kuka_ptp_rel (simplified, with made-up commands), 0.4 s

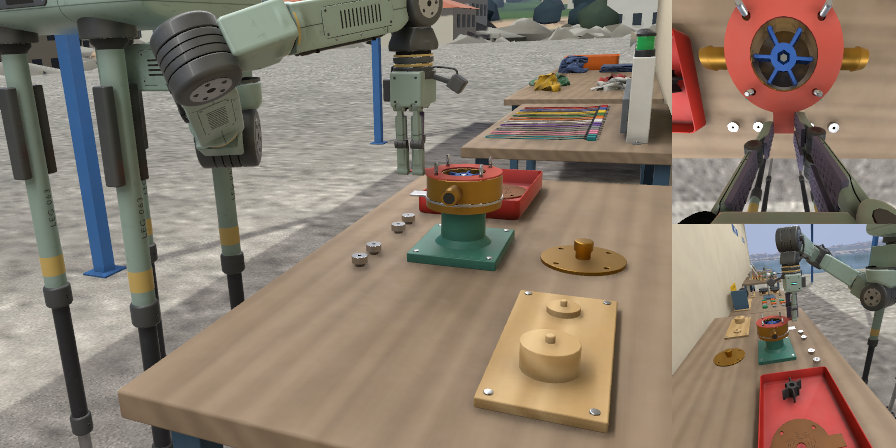R joints 66 112 -66 122 -58 97 62, 580 12 146, 0 0 -100, 0 -100 0, 25. Torso joints 581. Base. Camera 900 -967 350, -41 86 -29, 91 42 -5

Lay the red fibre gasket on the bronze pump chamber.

PTP_REL {A1 0.01, A2 -0.09, A3 -0.11, A4 0.16, A5 -0.12, A6 -0.14, A7 0.05}
GRIP(42.0)
